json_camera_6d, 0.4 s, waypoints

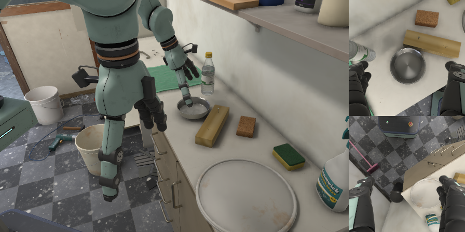R -71 63 465, 5 81 58, 33 -56 76, 152, tips 0 -92 177, 15 90 178, -15 90 178. L 66 -105 956, 43 76 48, -12 58 -80, 152, tips 0 103 169, 15 -102 171, -15 -102 171. Camera 584, -5 -81 -58
{"right": {"position": [-0.071, 0.063, 0.465], "rotation": [-0.943, -0.157, 0.294, 0.330, -0.560, 0.760], "gripper": 0.152, "thumb": [0.000, -0.092, 0.177], "index": [0.015, 0.090, 0.178], "middle": [-0.015, 0.090, 0.178]}, "left": {"position": [0.066, -0.105, 0.956], "rotation": [0.892, -0.288, -0.347, -0.125, 0.582, -0.803], "gripper": 0.152, "thumb": [0.000, 0.103, 0.169], "index": [0.015, -0.102, 0.171], "middle": [-0.015, -0.102, 0.171]}}

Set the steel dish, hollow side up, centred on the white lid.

{"right": {"position": [-0.071, 0.063, 0.465], "rotation": [-0.943, -0.157, 0.293, 0.330, -0.560, 0.760], "gripper": 0.152, "thumb": [0.000, -0.092, 0.177], "index": [0.015, 0.090, 0.178], "middle": [-0.015, 0.090, 0.178]}, "left": {"position": [0.066, -0.101, 0.958], "rotation": [0.893, -0.288, -0.347, -0.125, 0.583, -0.803], "gripper": 0.152, "thumb": [0.000, 0.104, 0.169], "index": [0.015, -0.101, 0.171], "middle": [-0.015, -0.101, 0.171]}}
